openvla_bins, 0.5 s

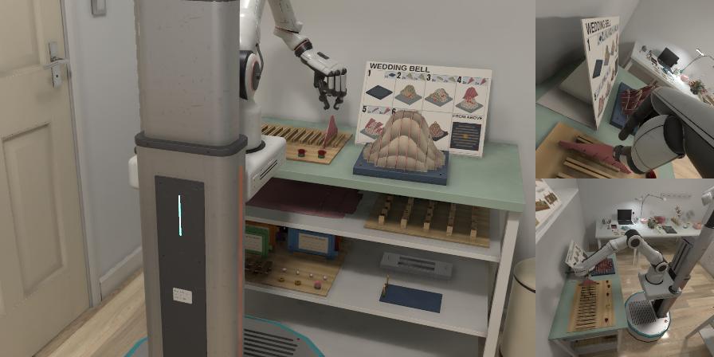R 216 -252 2031, 8 95 32, 90 7 -44, 2, tips 21 49 177, 23 83 178, 9 63 105, -14 57 94, -30 56 84. Base. Camera 1372, 2 -94 -35

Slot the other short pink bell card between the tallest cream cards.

130 150 135 131 126 132 5 128 128 128 128 128 128 128 128 128 128 128 128 128 128 128 128 128 128
